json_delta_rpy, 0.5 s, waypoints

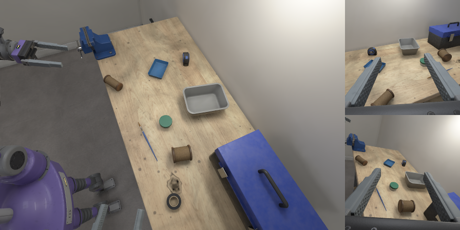R 399 -171 375, 51 85 -13, 84 -47 26, 80. L 327 411 323, 92 -35 -18, -34 -94 8, 80. Camera 507 -172 797, 20 38 -90, 91 -40 3

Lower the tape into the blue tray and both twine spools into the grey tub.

{"right": {"position": {"x": 0.1, "y": -11.9, "z": 4.4}, "rotation": {"roll": 0.0, "pitch": -0.1, "yaw": -1.5}}, "left": {"position": {"x": 9.6, "y": -6.5, "z": -2.9}, "rotation": {"roll": 1.2, "pitch": -2.3, "yaw": 0.4}}}
